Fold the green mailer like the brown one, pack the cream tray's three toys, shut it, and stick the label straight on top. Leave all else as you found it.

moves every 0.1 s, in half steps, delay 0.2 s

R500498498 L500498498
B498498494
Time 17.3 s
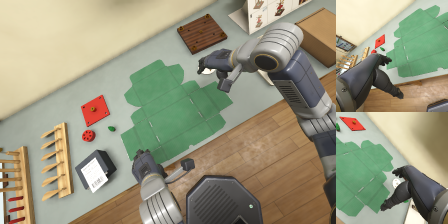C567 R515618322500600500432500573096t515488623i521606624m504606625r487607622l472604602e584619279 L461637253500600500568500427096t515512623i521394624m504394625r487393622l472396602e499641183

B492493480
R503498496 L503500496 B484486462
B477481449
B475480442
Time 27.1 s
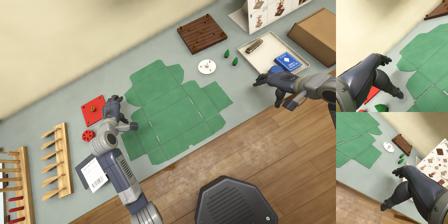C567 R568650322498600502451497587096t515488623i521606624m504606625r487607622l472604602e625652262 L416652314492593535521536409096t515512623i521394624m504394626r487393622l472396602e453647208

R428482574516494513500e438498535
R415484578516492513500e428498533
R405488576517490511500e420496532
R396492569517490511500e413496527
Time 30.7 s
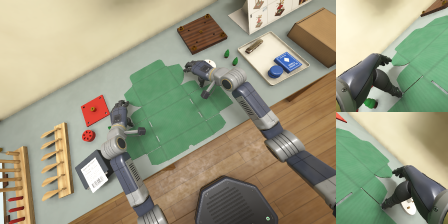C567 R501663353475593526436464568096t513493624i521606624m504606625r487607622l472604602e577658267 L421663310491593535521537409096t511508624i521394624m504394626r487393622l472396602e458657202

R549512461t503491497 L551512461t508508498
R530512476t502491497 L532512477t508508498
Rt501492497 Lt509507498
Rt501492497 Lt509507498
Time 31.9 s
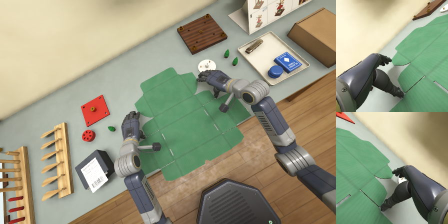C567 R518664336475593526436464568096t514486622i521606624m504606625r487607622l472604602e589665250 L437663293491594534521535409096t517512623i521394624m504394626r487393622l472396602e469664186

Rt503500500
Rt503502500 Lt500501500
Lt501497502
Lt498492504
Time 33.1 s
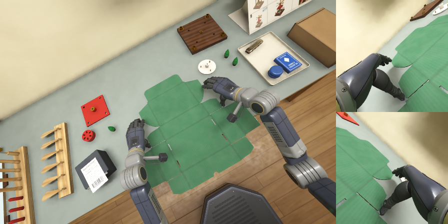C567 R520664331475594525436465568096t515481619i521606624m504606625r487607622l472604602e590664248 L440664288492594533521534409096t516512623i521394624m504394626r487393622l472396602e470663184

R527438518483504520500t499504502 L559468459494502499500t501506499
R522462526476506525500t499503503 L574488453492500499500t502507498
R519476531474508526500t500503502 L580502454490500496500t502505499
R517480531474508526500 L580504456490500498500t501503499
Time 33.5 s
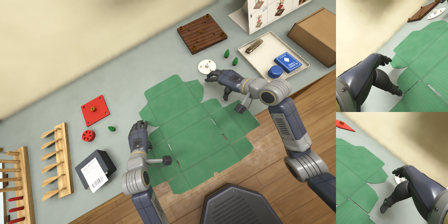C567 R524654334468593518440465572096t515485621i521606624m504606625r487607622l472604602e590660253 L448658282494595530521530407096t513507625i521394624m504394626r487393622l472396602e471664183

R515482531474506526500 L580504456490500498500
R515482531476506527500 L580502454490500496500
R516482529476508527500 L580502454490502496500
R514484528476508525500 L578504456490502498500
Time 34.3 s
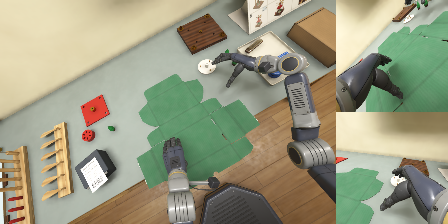C567 R529646347432572487461479589096t515488623i521606624m504606625r487607622l472604602e589648262 L485660261497599516522516404096t515512623i521394624m504394626r487393622l472396602e484673177

R494500509487504520500 L505532493505500509500
R494502509485502520500 L501530494511500510500
R495502507484502522500 L501524492520500513500
R495504505486502522500 L501520492530500517500
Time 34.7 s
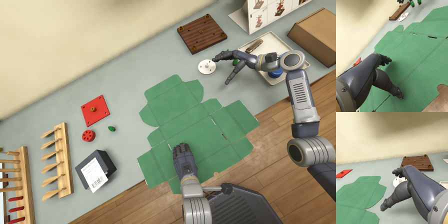C567 R528645350420557481466484593096t515488623i521606624m504606625r487607622l472604602e588646263 L489667259492598517521519404096t515513623i521394624m504394626r487393622l472396602e489677169

R493504505487502520500 L503516492533500519500
R491504505487502520500 L501514494534500517500
R487506504484502522500 L499516496534500517500
R480506499485502520500 L499516496528498515500
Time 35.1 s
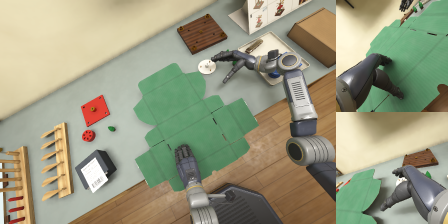C567 R527645351413543476469489594096t515488623i521606624m504606625r487607622l472604602e587645264 L489670258481592535518538409096t515512623i521394624m504393625r487393622l472396602e498681155

R458502481490502515500 L498512498515500508500t500499500
R435500465494502509500 L498508500502500502500
R420498455 Lm501501500
R418496453
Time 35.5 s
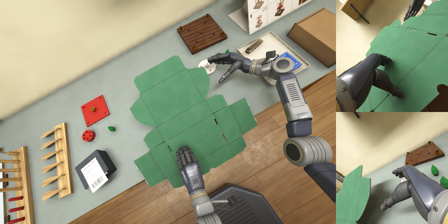C567 R519646349407526474472495596096t515488623i521606624m504606625r487607622l472604602e582648261 L489671258473581552513557419096t515512623i521394624m503393625r487393622l472396602e509681141

R419496451 L496506501496500497500m501502500
R426496454 L496506501492498497500t500501499
R450496468 L496506501483498491500t500503499
R477494480 L497506504472500485500t499504498
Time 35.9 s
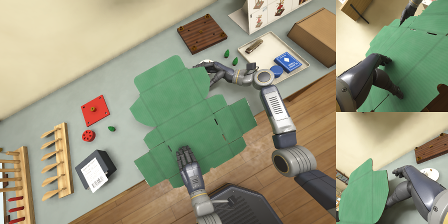C567 R502645339407525474472495596096t515488623i521606624m504606625r487607622l472604602e575654253 L489671258473582551514555418096t515512623i521394624m504393625r487393622l472396602e508681142

R494496487 L497506504464500484500m501503502
R502498490 L497506504460500482500m501504502
R503502492t501498499 L497508504458500481500t500498502m502505503
R503504492t502497499 L497512504458500481500t500497502e433472589
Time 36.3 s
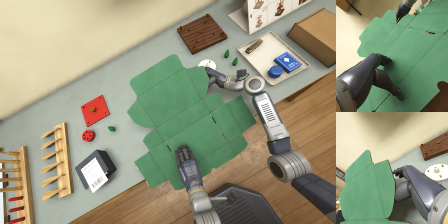C567 R497645335407525474472494596096t514490623i521606624m504606625r487607622l472604602e574656252 L489670258480591535519539410096t515516621i521394624m503391624r487393622l472396602e497681157

R504504490 L497512504457500479500t500497502m502506503
R506506489t504497499 L498512502455500479500m502507503
R508508485t504497499 L500512502455502479500m502508503
R512506478t504495498 L500514500456502481500m501509503
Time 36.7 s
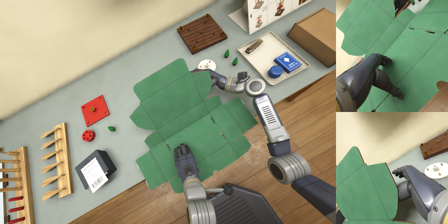C567 R498646334407525474472494596096t513489623i521606624m504606625r487607622l472604602e575657250 L488669258490598515522517404096t515514622i521394624m504390624r487393622l472396602e487676170

R520496461t504494497e520532473 L501516496466500485500t502498501m501509503
R529492444498500500500 L503522494474500488500
R537492431t500495498 Lm500510504
R542496426 Lm500511504
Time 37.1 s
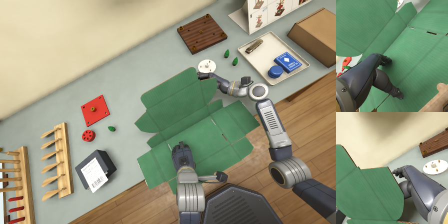C567 R502646327407525475472494596096t518488622i521606624m504606625r487607622l472604602e578665244 L488667259501600494523494403096t515512623i521394624m505390624r487393622l472396602e480669184

R539506431t498495498
R529512446t498495498 Lm500512505
R515510470 Lm500513505
Rt498496498
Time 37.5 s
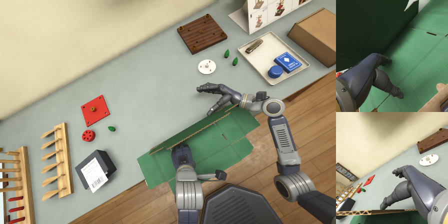C567 R509646313406525475473495596096t517488623i521606624m504606625r487607622l472604602e583672234 L488667259502600493523493403096t515512623i521394624m504390624r487393622l472396602e480669184

Lm500514504
Rt498497498
R497498508 Lm501515504
R482490540t497497499
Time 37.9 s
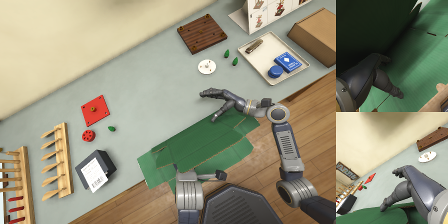C567 R511647310407525474472495596096t517486622i521606624m504606625r487607622l472604602e584674231 L488666259501600493522493403096t515512623i521394624m504391625r487393622l472396602e480669184

R470486574
R476496589 Lm500516503
R491510594t498499499 Lm500516503
R514518589 Lm500516503
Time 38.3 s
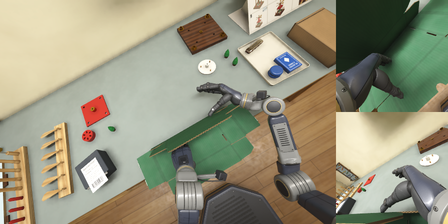C567 R507646320407525474472495596096t515485621i521606624m504606625r487607622l472604602e580666242 L488666259501600493522493403096t515512623i521394624m504391625r487393622l472396602e480669184

R536518579502502498500 L504526490m500516503
R560504556507500493500t501501500 L503516492m500516503
R575484528510498485500 L503502494m500517503
R582468497516498478500t502502502 L503482496486500496500
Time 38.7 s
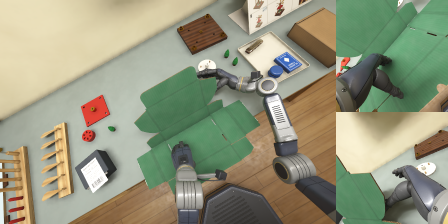C567 R512649339407526474471494596096t513485620i521606624m504606625r487607622l472604602e581657254 L488666259502600493522493403096t515512623i521394624m504392625r487393622l472396602e480668185

R576462465520496475500t501502502 L503466494494500497500m501513502
R554474438524492475500t501502502 L506464487510500500500m500496500
R533490420526488478500 L512476476522502503500m500488498
R518500412526486478500 L515486470527502506500m500487498
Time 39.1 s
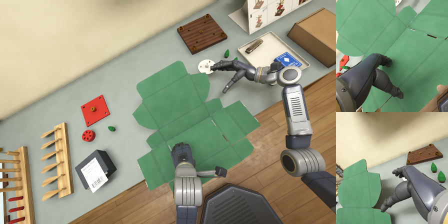C567 R529644336413544476468487594096t515487622i521606624m504606625r487607622l472604602e589660253 L489661259503599490522490403095t515512623i521394624m504408628r487393622l472396602e479666188

R510504408526484478500 L517490468527500506500m500491498
R500508413525482480500 L517492468527500506500
R488510421525482482500 L515492470527500506500
R468510430527480484500 L517494470529500507500
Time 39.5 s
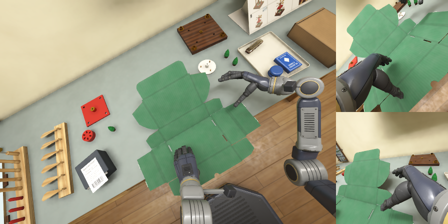C567 R533644320423560478457477587096t515488623i521606624m504606625r487607622l472604602e591666246 L492659254499600508521508403096t516512623i521394624m504395626r487393622l472396602e482671180

R453512440527476486500 L517494470530500505500
R441514448526476488500 L515496470528502504500
R434516453526478490500 L515500472527502506500
R432516455526476490500 L512508476529500507500
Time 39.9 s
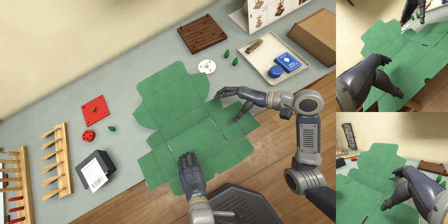C567 R526648304436575482439466572096t515488623i521606624m504606625r487607622l472604602e590670239 L496656248494594533520533408096t516512623i521394624m504393626r487393622l472396602e494680160

R432514455526476490500 L512516478529502507500
R434514455526478490500 L509526481530502505500
R434516453526478490500 L506536485530502505500
R438524458524480492500 L506544487530502505500
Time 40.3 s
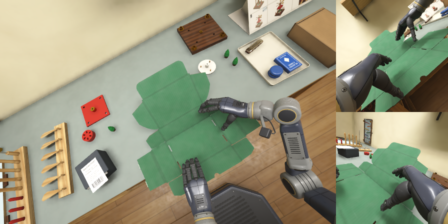C567 R513651295445582486426459554096t515488623i521606624m504606625r487607622l472604602e588671238 L498658244491586550517551416096t516512623i521394624m504393626r487393622l472396602e510681140

R447532463517484493500 L502546488527502506500
R465540476509492495500 L497540495523502506500
R483540489 L493530503520500503500
R495532495 L490514513512500502500
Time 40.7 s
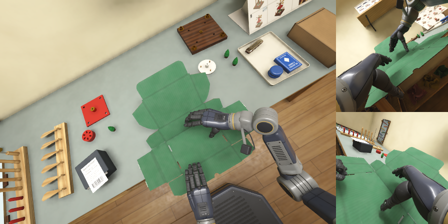C567 R499658286453588493416458534096t515488623i521606624m504606625r487607622l472604602e585672236 L499668242488572569513570429096t516512623i521394624m504393626r487393622l472396602e524670115

R500522498 L489500519
R500528498500500500500 L491488521
R500534498 L491476519496500499500
L494456515494500497500
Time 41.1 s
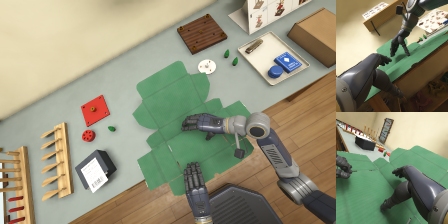C567 R498662285453588494416457534096t515488623i521606624m504606625r487607622l472604602e585672234 L497670244488566574512575435096t516512623i521394624m504393626r487393622l472396602e520671115

Rt499498499 L494438513492500499500t499499500
Rt499497499 L493432517490498498500t499497501
Rt499496499 L490434523488496498500t498495502
L483440532482494497500
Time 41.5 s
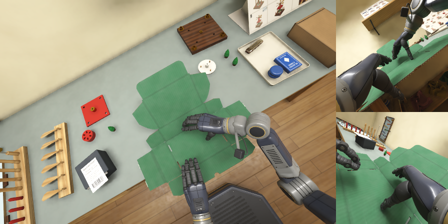C567 R498662286455589494415459534096t516490624i521606624m504606625r487607622l472604602e585672235 L496660247488570570512571431096t516516622i521394624m504393626r487393622l472396602e519677128

Rt498495498 L475450543479492495500t499492503
Rt498494498 L469466554473488494500
L468480560469488493500t499492503
Rt497494498 L469492558467488491500
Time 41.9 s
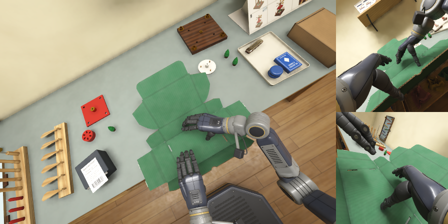C567 R498662286455589494415460534096t516490624i521606624m504606625r487607622l472604602e585672235 L492650253488578561517563424096t515516622i521394624m504393626r487393622l472396602e504682148

L474502549467490491500t499491503
Rt497494498 L483506528465496490500
L493510509465502490500t499490503
Rt497493497 L498514498465504490500t498491503e470464548
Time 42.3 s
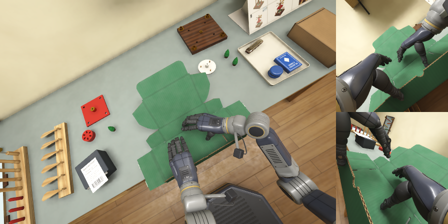C567 R498662286455589494415460534096t516489624i521606624m504606625r487607622l472604602e585672235 L486650265489593536528538412096t515515622i521394624m504393626r487393622l472396602e484672179

Rt496493497 L499516496465504490500t498492502
L497516493465506490500
Rt494493497 L499518494463506490500t497496501
Rt495493497 L499520494463506490500
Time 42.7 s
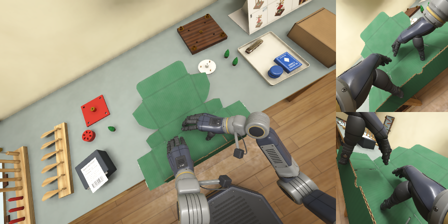C567 R498662286455589494415460534096t516489623i521606624m504606625r487607622l472604602e585672235 L486653263497599511527511404096t516509624i521394624m504393626r487393622l472396602e479665189

L501524494465506490500t497499500
Rt496492497 L501530494471506493500t497500500
L501536496479504495500t497500500
L501538496t497499500
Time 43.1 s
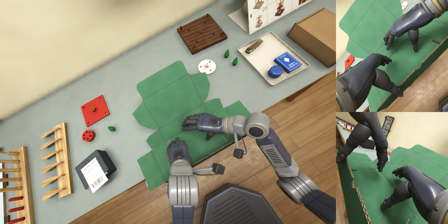C567 R498662286455589494415460534096t515489623i521606624m504606625r487607622l472604602e585672235 L486657261504599484523484404096t515509624i521394624m504393626r487393622l472396602e478660195

R500532498 L501540494
Rt495491496 L501538492500500500500t499497501
L501532492t500497501
L501530492t501498501
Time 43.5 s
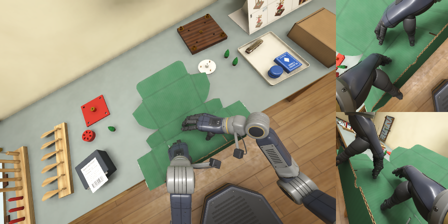C567 R498662286455589494415460534096t515489623i521606624m504606625r487607622l472604602e585672235 L486664259506597478521477405096t513511623i521394624m504394625r487393622l472396602e479663192

hold
L500526498490500496500t501499500
Rt497490496 Lm499502502
R500532502 Lt501500500
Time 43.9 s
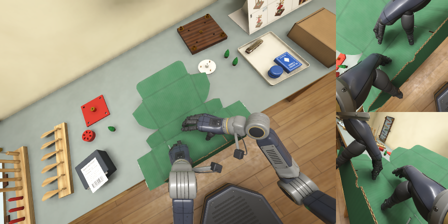C567 R498662285455589494415459534096t514489623i521606624m504606625r487607622l472604602e585672235 L486665259504598482522481404096t514511623i521394624m504392624r487393622l472396602e479664190

R497532508t497489496 L497526504
R492532513 L492526511m500502503
R491532517 L490526515
R491532517t493493497 L490526515m499497502
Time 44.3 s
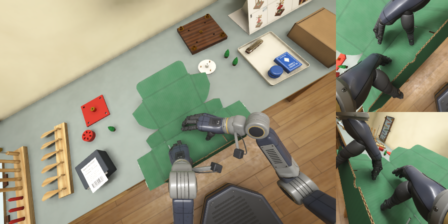C567 R497662286455589494415459534096t517487623i521606624m504606625r487607622l472604602e584671236 L486665259504598482522481404096t515513623i521394624m504396624r487393622l472396602e479664191

R494532513 Lm498492502
Rt488498498 Lm497488501
Rt486501499 L496526501m497485500
Rt484502500 Lm496483500
